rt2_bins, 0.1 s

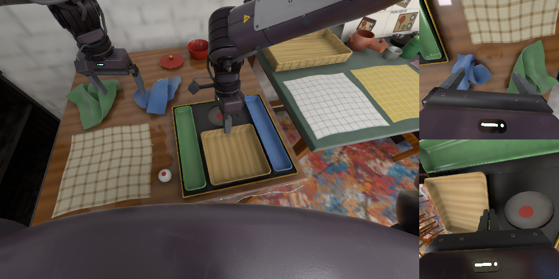R 410 -54 735, -33 -7 -94, 92 19 -34, 2. L 506 266 802, 0 0 -100, 0 100 0, 110. Base. Head 0 60. Camera 122 1 1169, 50 0 -87, 0 -100 0

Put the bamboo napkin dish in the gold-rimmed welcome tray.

0 129 128 126 128 128 128 255 128 128 128 128 128 128 0 128 128 128 128 128
